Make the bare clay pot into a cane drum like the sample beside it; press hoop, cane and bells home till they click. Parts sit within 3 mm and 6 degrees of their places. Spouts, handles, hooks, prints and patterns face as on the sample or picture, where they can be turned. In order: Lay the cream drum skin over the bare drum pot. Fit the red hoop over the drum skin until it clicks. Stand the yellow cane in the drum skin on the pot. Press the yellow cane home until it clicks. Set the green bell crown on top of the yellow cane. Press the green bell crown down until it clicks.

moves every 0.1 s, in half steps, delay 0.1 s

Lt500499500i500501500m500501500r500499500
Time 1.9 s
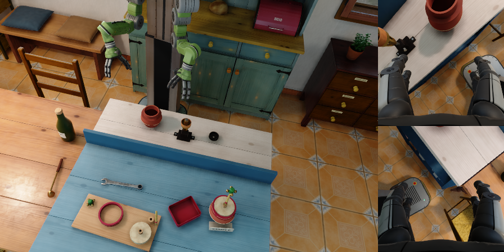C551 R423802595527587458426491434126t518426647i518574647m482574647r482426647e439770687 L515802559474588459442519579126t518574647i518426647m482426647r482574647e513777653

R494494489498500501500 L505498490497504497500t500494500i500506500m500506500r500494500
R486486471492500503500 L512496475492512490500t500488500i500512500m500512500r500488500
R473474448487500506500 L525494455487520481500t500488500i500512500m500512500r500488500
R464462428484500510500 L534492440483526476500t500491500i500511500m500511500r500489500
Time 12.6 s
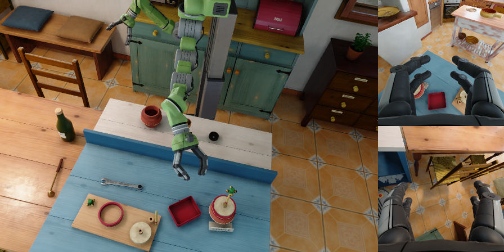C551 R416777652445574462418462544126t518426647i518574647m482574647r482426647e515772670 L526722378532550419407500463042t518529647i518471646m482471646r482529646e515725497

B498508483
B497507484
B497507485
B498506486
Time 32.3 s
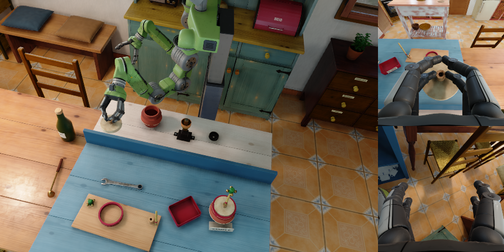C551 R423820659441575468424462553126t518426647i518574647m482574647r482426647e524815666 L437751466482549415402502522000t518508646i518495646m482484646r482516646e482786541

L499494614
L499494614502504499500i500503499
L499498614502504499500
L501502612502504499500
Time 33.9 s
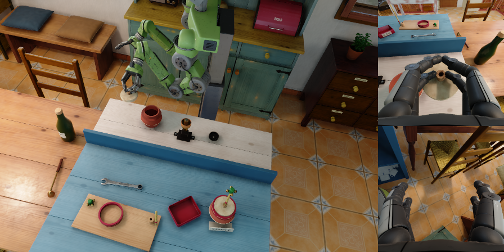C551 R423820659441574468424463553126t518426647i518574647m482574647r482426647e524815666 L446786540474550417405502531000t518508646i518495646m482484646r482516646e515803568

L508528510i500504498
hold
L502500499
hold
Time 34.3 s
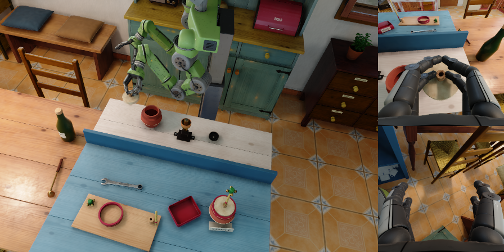C551 R423820659441574468424463553126t518426647i518574647m482574647r482426647e524815666 L447791542475550417405502530000t518508646i518495646m482484646r482516646e519805567

hold
hold
Li500503499
hold
hold
hold
hold
Li500504498
hold
hold
hold
hold
hold
Li500503499
hold
hold
hold
hold
Li500504498
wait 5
Li500503499
hold
hold
hold
hold
Li500504498
hold
hold
hold
hold
Li500503499
B496500500
B487501500
B474502500
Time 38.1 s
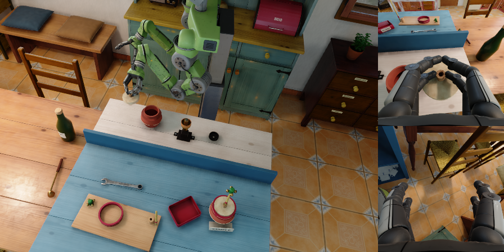C551 R423820659441575468424463553126t518426647i518574647m482574647r482426647e524815666 L447791542475551417405502530000t518508646i518495646m482484646r482516646e520805567

B460503501
Li500504498 B449504501
B442505501
B437505501
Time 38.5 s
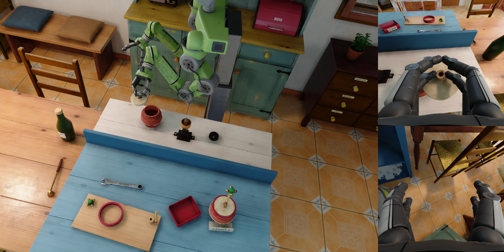C551 R442820655441574468424463553126t518426647i518574647m482574647r482426647e546815662 L466791538475551417405502530000t518508646i518495646m482484646r482516646e542804562

B436505501
B437505501
Li500503499 B442505500
B449504500
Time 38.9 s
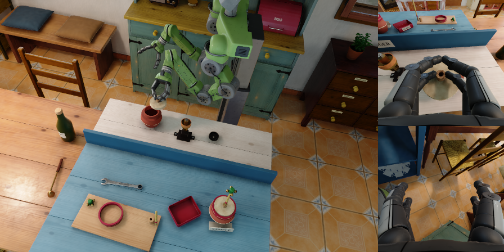C551 R465820651441574468424462553126t518426647i518574647m482574647r482426647e566815658 L490791534475551417405502530000t518508646i518495646m482484646r482516646e561805559

B458503500
B470502501
B483501501
Li500504498
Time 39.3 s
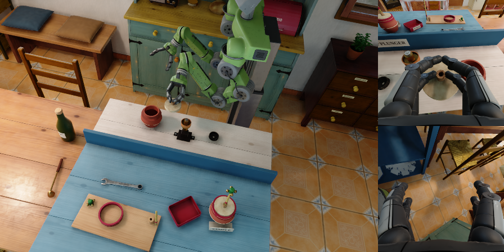C551 R485819647441574468424462552126t518426647i518574647m482574647r482426647e584815655 L509791531475551417405502530000t518508646i518495646m482484646r482516646e580805556

hold
hold
hold
hold
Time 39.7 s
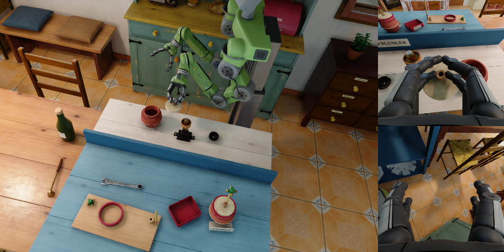C551 R484820647442575468423463552126t518426647i518574647m482574647r482426647e585815655 L509791531476551417405502530000t518508646i518495646m482484646r482516646e581805556

Li500503499
hold
hold
hold
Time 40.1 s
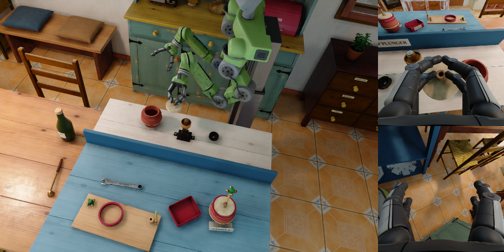C551 R485820647441574468424462552126t518426647i518574647m482574647r482426647e585815655 L510791530475551417405502530000t518508646i518495646m482484646r482516646e581805556

hold
hold
Li500504498
hold
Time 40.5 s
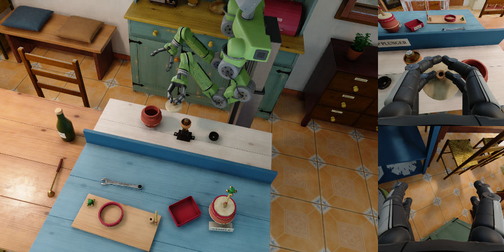C551 R485820647442574468423463552126t518426647i518574647m482574647r482426647e585815655 L509791531476551417405502530000t518508646i518495646m482484646r482516646e581805556

hold
hold
hold
Li500503499
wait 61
L482502498500502500500
